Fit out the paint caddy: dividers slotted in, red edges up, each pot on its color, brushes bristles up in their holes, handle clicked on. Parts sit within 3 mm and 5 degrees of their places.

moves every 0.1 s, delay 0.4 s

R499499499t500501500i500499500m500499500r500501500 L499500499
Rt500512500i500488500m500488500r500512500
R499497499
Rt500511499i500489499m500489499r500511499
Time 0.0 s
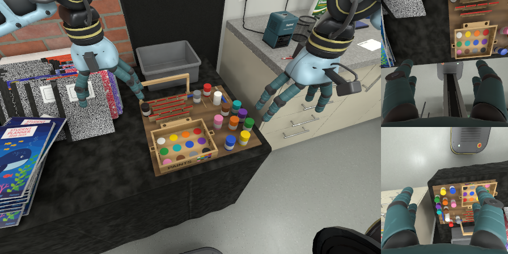C551 R555572327500600500402500478112t519434631i519566631m481566631r481434631e614533280 L451573338500600500598500522112t519566631i519434631m481434631r481566631e403529278

R500497498t500511499i500490499m500490499r500510499 L500499498
Rt500512500i500489500m500489500r500511500
Rt500513500i500488500m500488500r500512500
Rt500513500i500488500m500488500r500512500
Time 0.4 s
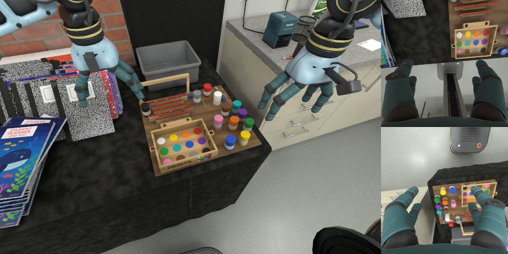C551 R555572327500600500402500478092t519447631i519554631m481554631r481446631e614533280 L451573338500600500598500522112t519566631i519434631m481434631r481566631e403529278

Rt500512500i500488500m500488500r500512500
Rt500512500i500488500m500488500r500512500
Rt500512500i500488500m500488500r500512500
R499499498t500512500i500488500m500488500r500512500
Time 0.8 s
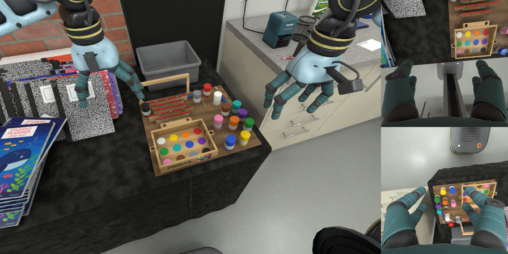C551 R555571327500600500402500478063t519462631i519541631m481541631r481459631e614533280 L451572338500600500598500522112t519566631i519434631m481434631r481566631e403529278

Rt500512500i500488500m500488500r500512500
Ri500488500m500488500r500512500
R499499498t500505500i500489500m500489500r500511500
Rt500503500i500494500m500494500r500506500
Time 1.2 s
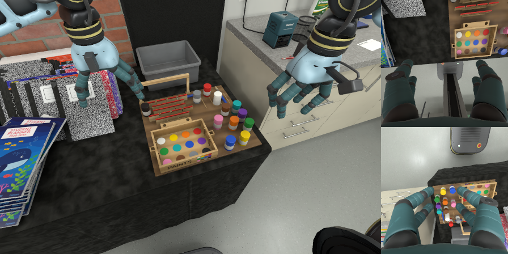C551 R555571327500600500402500478034t519477631i519527631m481527631r481473631e614533280 L451573338500600500598500522112t519566631i519434631m481434631r481566631e403529278

Ri500498499m500498499r500502499
Rt500509497i500488495m500488495r500512495
Rt500505498i500491497m500491497r500509497 B500499505
Rt500509496i500484494m500484494r500516494 B499496514
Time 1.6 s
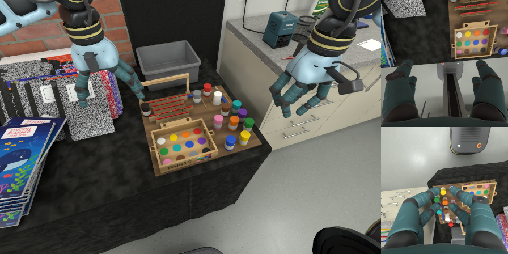C551 R555571326500600500402500478013t519486631i519515631m481515631r481485631e614533280 L451573338500600500598500522112t519566631i519434631m481434631r481566631e403529278

Rt500495502i500505503m500505503r500495503 B499493524
Rt500495502i500507503 B499491532
Rm500506502r500494502 B498489540
B498487548
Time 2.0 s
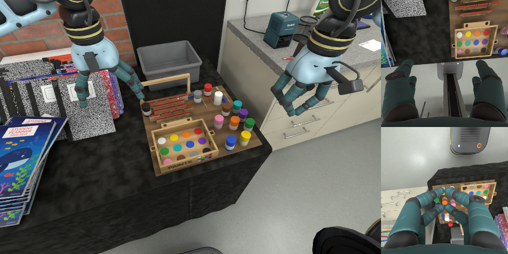C551 R555571326500600500402500478000t519493629i519506628m481506628r481494628e614533280 L451573338500600500598500522112t519566631i519434631m481434631r481566631e404529278

B498484555
B498483561
B498481567
B498480571
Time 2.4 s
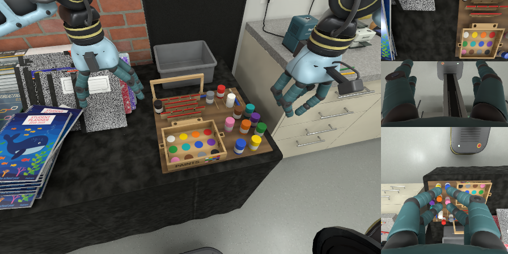C551 R555571326500600500402500478008t519488631i519512631m481512631r481488631e614533280 L451573338500600500598500522112t519566631i519434631m481434631r481566631e403529278

B497479575
B497478578
B498478580
B498478581
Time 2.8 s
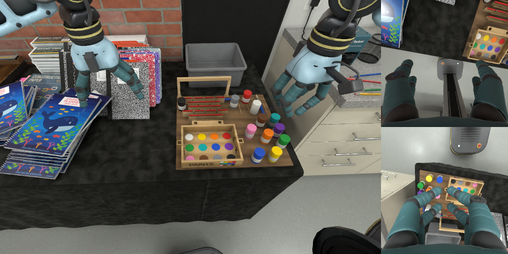C551 R555571326500600500402500478008t519488631i519512631m481513631r481487631e614533280 L451573338500600500598500522112t519566631i519434631m481434631r481566631e403529278

B498478580
B497478578
B497478576
L499499498 B498480572
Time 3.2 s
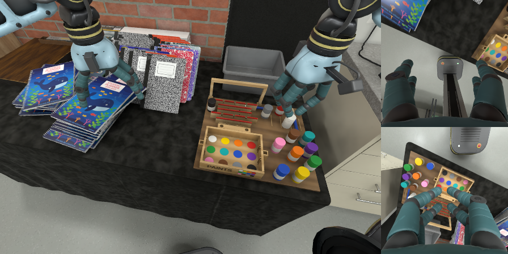C551 R555571326500600500402500478008t519488631i519512631m481513631r481487631e614533281 L451572338500600500598500522112t519566631i519434631m481434631r481566631e403529279

B498481568
B498483562
B498484556
B498486549
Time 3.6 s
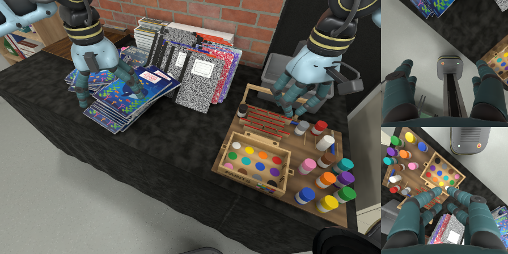C551 R555571326500600500402500478008t519488631i519512631m481513631r481487631e614533281 L451572338500600500598500522112t519566631i519434631m481434631r481566631e403529279

B498489542
B499491533
B499493524
B499496516
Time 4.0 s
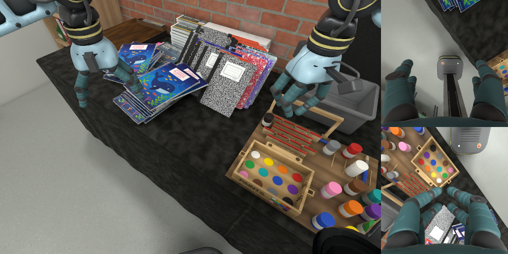C551 R555571326500600500402500478008t519488631i519512631m481513631r481487631e614533280 L451573338500600500598500522112t519566631i519434631m481434631r481566631e403529278

hold
hold
hold
hold
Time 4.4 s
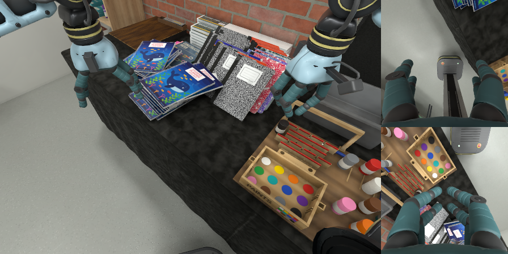C551 R555571326500600500402500478008t519488631i519512631m481513631r481487631e614533280 L450573338500600500598500522112t519566631i519434631m481434631r481566631e403529278

hold
hold
R499500499
R498500499500498500500
R497501500500497500500
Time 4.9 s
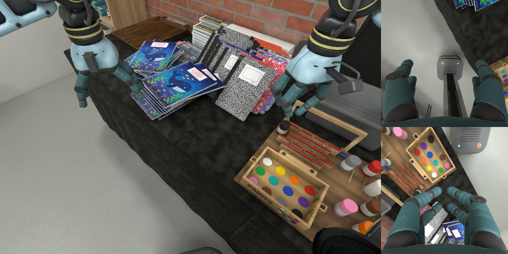C551 R555571326500600500402500478008t519488631i519512631m481513631r481487631e614533280 L451572338500600500598500522112t519566631i519434631m481434631r481566631e403529278

R496502502501495500500e498504506
R494504503501494500500e497505508
R493506503501492500500e497507509
R492506504500491500500e497507510
R491507504500490501500e496509511
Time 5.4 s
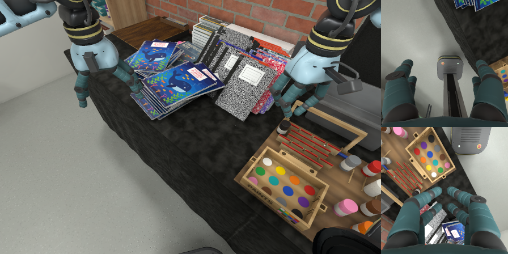C551 R554572327500600500403500475008t519488631i519512631m481513631r481487631e614533281 L451572338500600500598500522112t519566631i519434631m481434631r481566631e403529278

R490509505501489501500e496510511
R490510505501488502500e496513511
R490511506501487503500e496515511
R489512506501487503500e497519511
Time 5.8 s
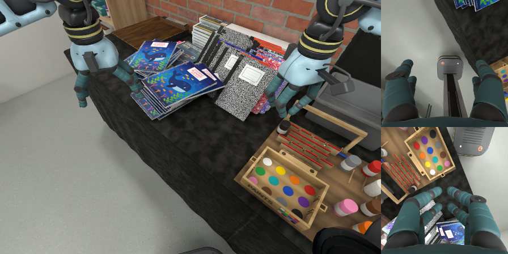C551 R552574329500600500406500465008t519488631i519512631m481513631r481487631e612535285 L451572338500600500598500522112t519566631i519434631m481434631r481566631e403529278

R489514506501487504500e496521511
R490515506501487504500e496523510
R491517506500487505500e498524507
R493518506501487506500e498526505 Le501501501
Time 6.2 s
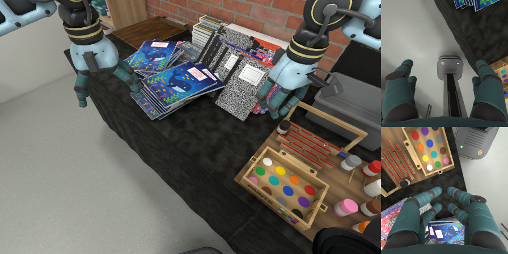C551 R548578331497600501413498451008t519488631i519512631m481513631r481487631e611541288 L451572338500600500598500522112t519566631i519434631m481434631r481566631e403529278

R495519506501488506500e499528502 Le501501501
R499520506501489506500e498530500
R502521506501491506500e500532496
R507522506501493506500e501530493
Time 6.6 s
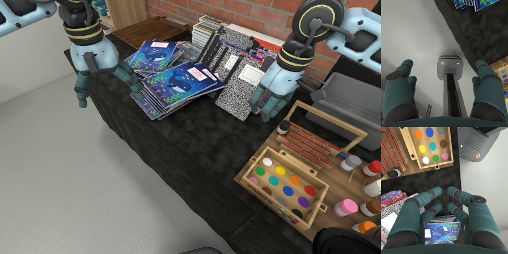C551 R545584334491600500423493437008t519488631i519512631m481513631r481487631e610549291 L451572338500600500598500522112t519566631i519434631m481434631r481566631e403529278

R511523505501494505500e503529489
R516524505501495504500e504528486
R520524504501496504500e504527483
R525525502e505526480
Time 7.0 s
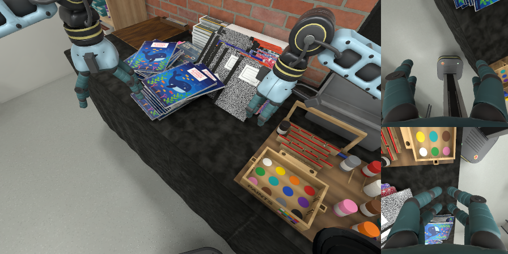C551 R545592337483599499432488428008t519488631i519512631m481513631r481487631e610560290 L451573338500600500598500522112t519566631i519434631m481434631r481566631e403529278

R530526500502499501500e505523477
R534526498502500499500e506520475
R537525496501501497500e506516475
R540523494501501496500e506513475
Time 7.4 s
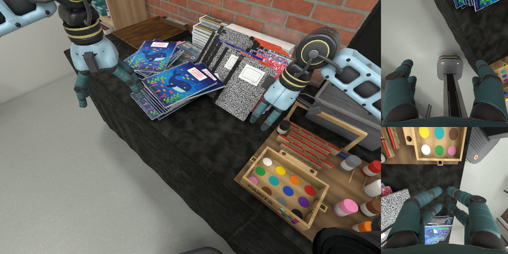C551 R552600339478597499436485424008t519488631i519512631m481513631r481487631e612569284 L451572338500600500598500522112t519566631i519434631m481434631r481566631e403529278

R542521492500502495500e506510475
R543519490500502494500
R543517489500502493500
R542514488500501493500e506499477
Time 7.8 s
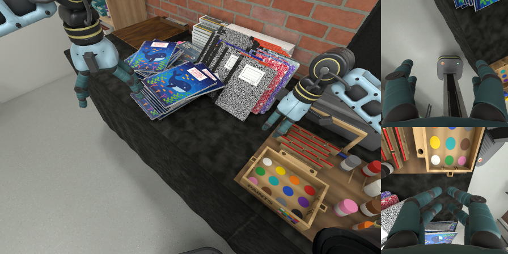C551 R565609338479598501436487424008t519488631i519512631m481513631r481487631e615575274 L451572338500600500598500522112t519566631i519434631m481434631r481566631e403529278

R540511487499501492500e506497479
R537509487499501492500e506494482
R533507488499501492500e506493484
R529505488499500493500e505492486
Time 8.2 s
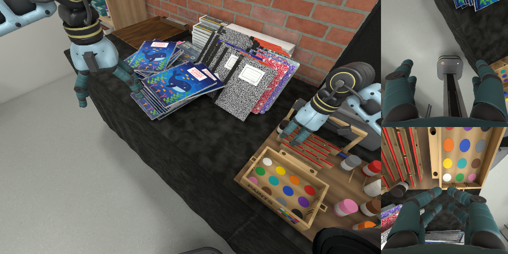C551 R581616335485599502434492426008t519488631i519512631m481513631r481487631e617577265 L450572338500600500598500522112t519566631i519434631m481434631r481566631e403529278

R526503489499500494500e504493489
R521501491499500495500e503494491
R516500493499500496500e503495494
R511500495500500497500e502495497
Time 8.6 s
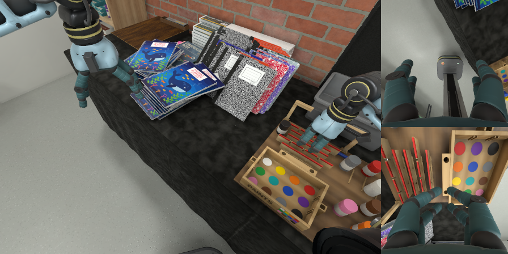C551 R594619331494600501432497426008t519488631i519512631m481513631r481487631e619576258 L450572338500600500598500522112t519566631i519434631m481434631r481566631e403529278

R506500496500500498500
R502499498
R500499498500500499500
hold
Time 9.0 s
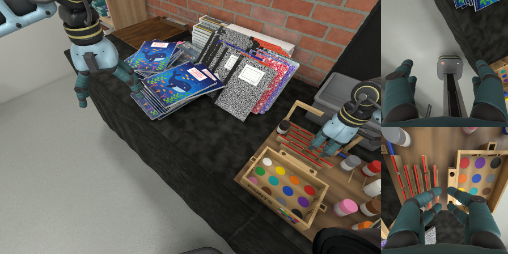C551 R600620329499600500433499426008t519488631i519512631m481513631r481487631e619574255 L450572338500600500598500522112t519566631i519434631m481434631r481566631e403529278

hold
R512517504500501500500
R525536510
R535549514500502500500
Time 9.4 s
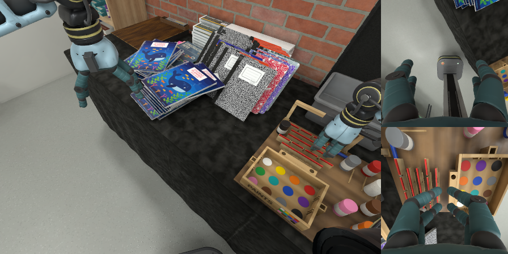C551 R601620329500600500432500426008t519488631i519512631m481513631r481487631e620574255 L450572338500600500598500522112t519566631i519434631m481434631r481566631e403529278

R535548514
R525532509
R512515504501501499500
R503503500
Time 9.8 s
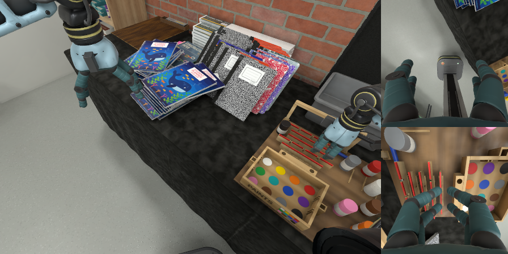C551 R608630332499600499432499427008t519488631i519512631m481513631r481487631e620573256 L450572338500600500598500522112t519566631i519434631m481434631r481566631e403529279

hold
hold
R500505499
R500511499
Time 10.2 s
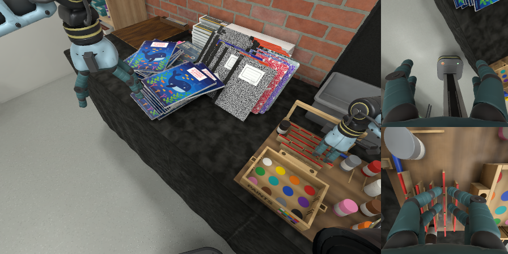C551 R615638334500600499431499428008t519488631i519512631m481513631r481487631e620572259 L450572338500600500598500522112t519566631i519434631m481434631r481566631e403529278

R500514499
R499513499
R499508499
hold
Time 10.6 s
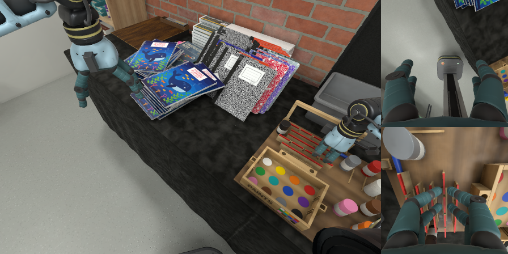C551 R615640334500600500431500428008t519488631i519512631m481513631r481487631e620572259 L450572338500600500598500522112t519566631i519434631m481434631r481566631e403529278

hold
hold
Rt500504500i500495500m500495500r500505500
hold
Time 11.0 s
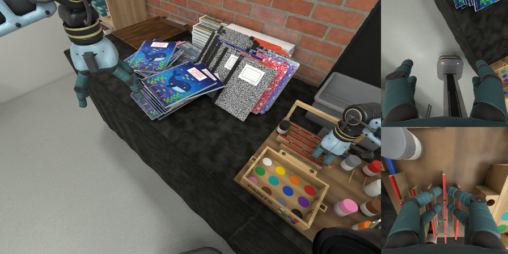C551 R615644334500600500431500428008t519488631i519512631m481513631r481487631e619573260 L450572338500600500598500522112t519566631i519434631m481434631r481566631e403529278

Rt500505500i500495500m500495500r500505500
Ri500495500m500495500r500505500
Rt500504498i500494497m500493497r500506497
Rt500511494i500482490m500482490r500517490
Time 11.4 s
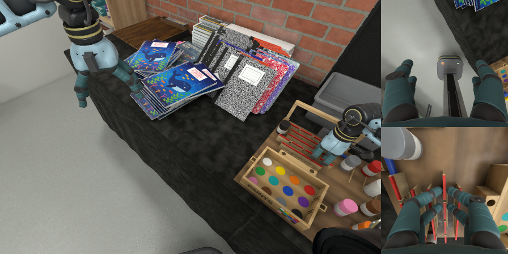C551 R615644334500600500431500428003t519490631i519509631m481510631r481490631e619573260 L450572338500600500598500522112t519566631i519434631m481434631r481566631e403529278

Rt500518489i500472482m500472482r500527482
Rt500519489i500471481m500471481r500529481
R499498499r500528482
R500492498
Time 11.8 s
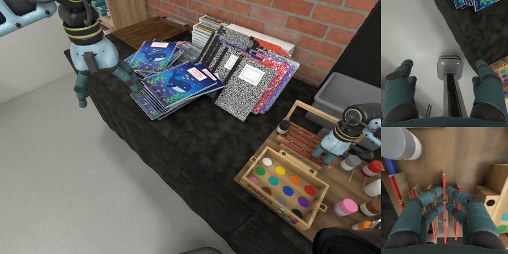C551 R615644334500600500431500428000t519492630i519507631m481507631r481493630e619573260 L450572338500600500598500522112t519566631i519434631m481434631r481566631e403529278

R498484497501500500500
R492472489
R485462479
R477464467
R470472457
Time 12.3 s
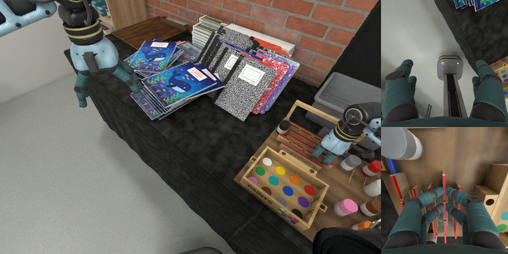C551 R615642334500600500431500428000t519493630i519507630m481507631r481493630e619573259 L450572338500600500598500522112t519566631i519434631m481434631r481566631e403529278

R466483451
R464491450
R465500450
R467505454
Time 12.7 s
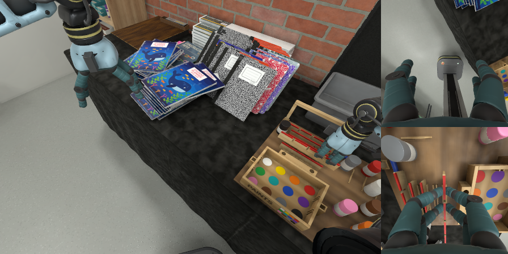C551 R607630325500600501431501428000t519493630i519507630m481507631r481493630e618577248 L450572338500600500598500522112t519566631i519434631m481434631r481566631e403529278

R477505469
R488503484
hold
R498500498500500500500
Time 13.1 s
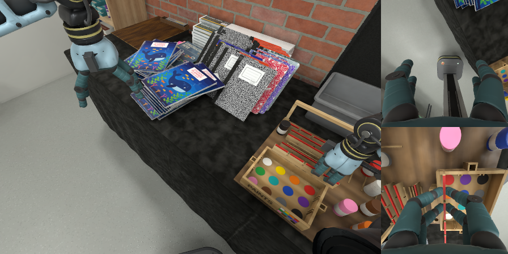C551 R596629308501600501431501428000t519493630i519507630m481507631r481493630e614582233 L450572338500600500598500522112t519566631i519434631m481434631r481566631e403529279

hold
hold
R493502504500499502500
R489505509
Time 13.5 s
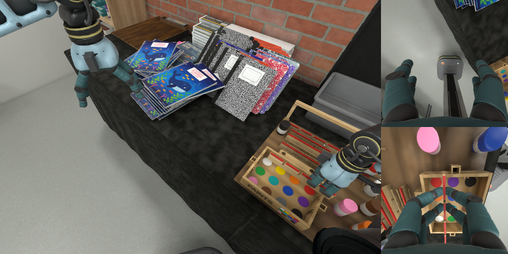C551 R593630304500600501431501428000t519493630i519507630m481507631r481493630e613582230 L450572338500600500598500522112t519566631i519434631m481434631r481566631e403529279

R490506509500499502500
R494505505
R498503500501500501500
R499502499
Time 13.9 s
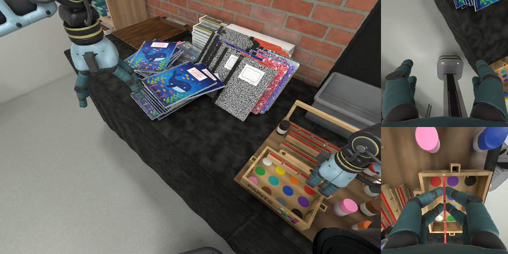C551 R591631306499600501431500428000t519493630i519507630m481507631r481493630e613583232 L450572338500600500598500522112t519566631i519434631m481434631r481566631e403529279

R499502499
R499503499
R500503499
R501502498
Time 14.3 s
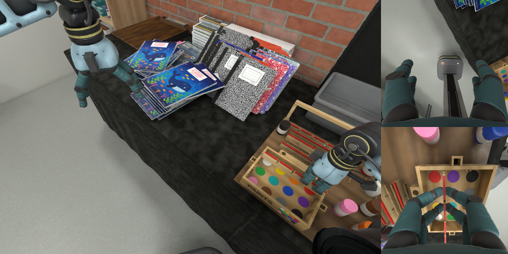C551 R590632307498600501431499427000t519493630i519507630m481507631r481493630e613583233 L450572338500600500598500522112t519566631i519434631m481434631r481566631e403529279

R501502498
R500502498t500517491m500471481
R499503499499500499500
R499503500499500498500
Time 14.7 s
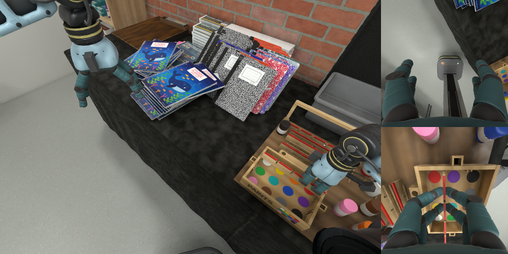C551 R590634307498600501431499427000t519493630i519507630m481507631r481493630e613583233 L450572338500600500598500522112t519566631i519434631m481434631r481566631e403529279

R499502500
hold
hold
hold
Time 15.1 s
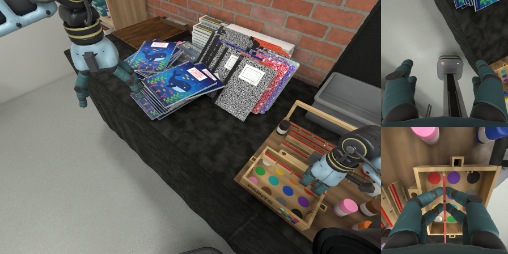C551 R590635307499600501431499427000t519493630i519507630m481507631r481493630e614583233 L450572338500600500598500522112t519566631i519434631m481434631r481566631e403529279

R499504499499500500500
R499508499
R499512499
R499513499
R500513498
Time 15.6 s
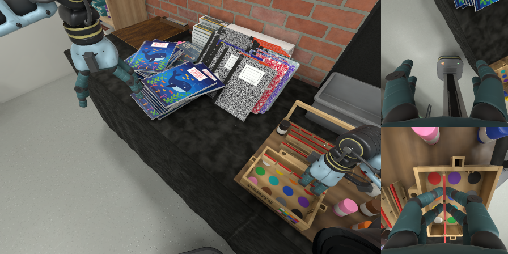C551 R590636307499600500431500427000t519493630i519507630m481507631r481493630e614583234 L450572338500600500598500522112t519566631i519434631m481434631r481566631e403529279

R500511499
R499508498
R499505499
hold
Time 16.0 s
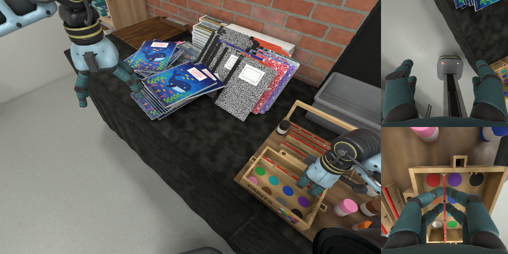C551 R590640307499600499431499427000t519493630i519507630m481507631r481493630e614583234 L450572338500600500598500522112t519566631i519434631m481434631r481566631e403529279

hold
hold
Rt500509496i500484492m500484492r500515493
Rt500500499i500499500m500501500r500501500
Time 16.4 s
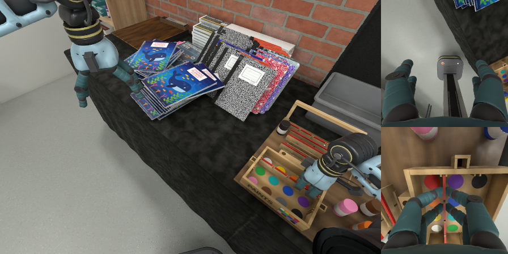C551 R590643307499600499431499427000t519493630i519507630m481507631r481493630e614583234 L450572338500600500598500522112t519566631i519434631m481434631r481566631e403529279

Rt500498500i500502500m500502500r500498500
Rt500497500i500503500m500503500r500497500
Rr500498499
Rt500499500
R500492500i500502500m500502500r500499500
R501478501501500499500
R509474509503500497500t500499501i500502500r500498501
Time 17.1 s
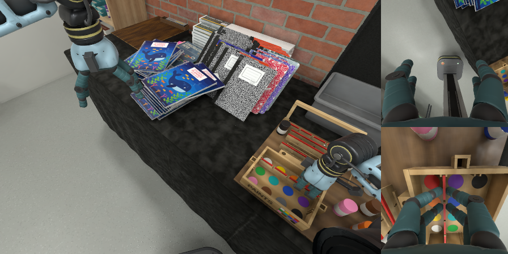C551 R590643307499600499431499427005t519489630i519510631m481510631r481490630e613583234 L450572338500600500598500522112t519566631i519434631m481434631r481566631e403529279

R521482522506500494500m500501500
R532492534509500492500
R538497540510500490500t500499500e508492519
R539499542511500490500e508491520
R539499541511500489500
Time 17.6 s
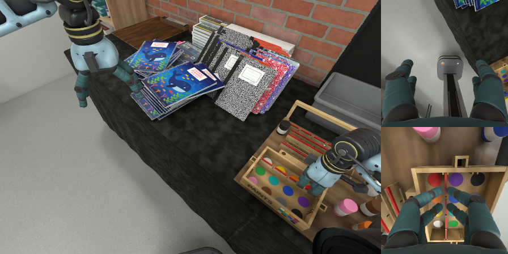C551 R592637309501600502431502427007t519488631i519512631m481512631r481488631e614583236 L451572338500600500598500522112t519566631i519434631m481434631r481566631e403529279

R539499541512500489500
R539499541512500489500
R538501541512500489500
R537505539512500490500
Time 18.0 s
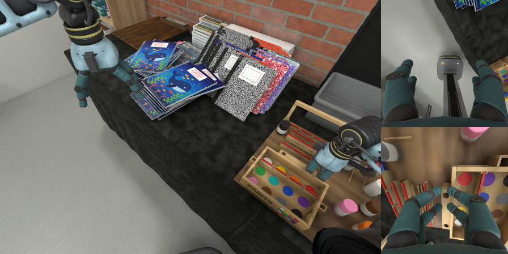C551 R605636323512598513432518429009t519487631i519512631m481512631r481488631e617580243 L450572338500600500598500522112t519566631i519434631m481434631r481566631e403529279

R530506531510500491500
R517504517
hold
R501499500
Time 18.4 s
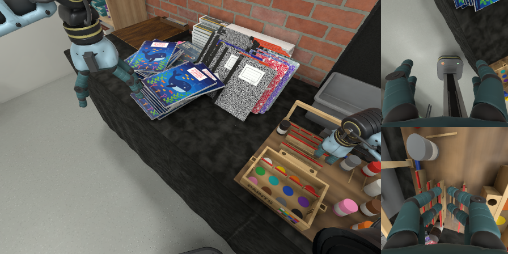C551 R619636339524594526435535432009t519487631i519512631m481512631r481488631e618578250 L450572338500600500598500522112t519566631i519434631m481434631r481566631e403529279

hold
hold
R499500499 L499499499
Re501495503 L499496499e501496501
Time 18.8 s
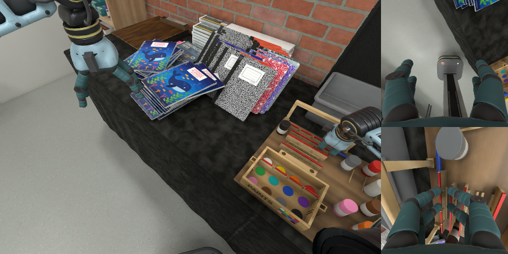C551 R625638345530590532438544435009t519487631i519512631m481512631r481488631e618577252 L450572338500600500598500522112t519566631i519434631m481434631r481566631e403529278

R499500499e500491503 L499492498e501492501
Re500487504 L499488498e501488501
Re499486504 L499485498e501485501
Re499484505 L499482499e501482501
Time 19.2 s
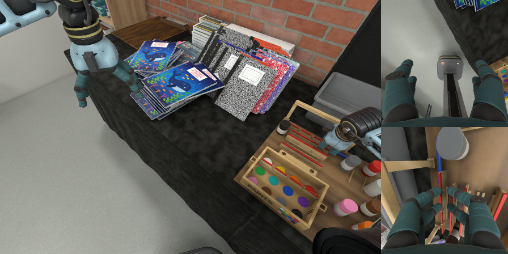C551 R625638345530590532438544435009t519487631i519512631m481512631r481488631e618577252 L450572338500600500598500522112t519566631i519434631m481434631r481566631e403529278

Re498482505 L500478499e501479501
Re497481506 L500476499e501477501
Re497482506 L499475498e501476501
Re496484505 L499476498e501476501
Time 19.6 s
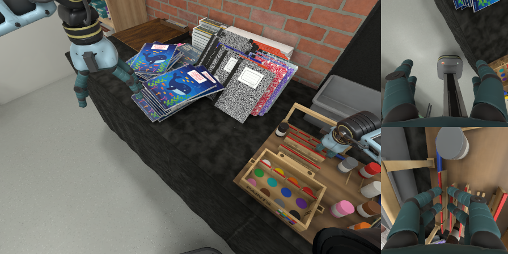C551 R625643345530590532438544435009t519487631i519512631m481512631r481488631e618577253 L450572338500600500598500522112t519566631i519434631m481434631r481566631e403529278

Re495485505 L499476499e501476501
Re495487505 L499477499e501477501
Re495489504 L499480499e501480501
R499498499e495492503 L499483498e501483501
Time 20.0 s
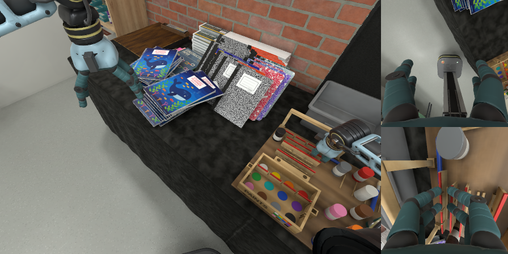C551 R625652345530590532438544435009t519487631i519512631m481512631r481488631e617579255 L450572338500600500598500522112t519566631i519434631m481434631r481566631e403529278

Re496493503 L499486498e501487501
L499490498e501491501
L499494499
hold
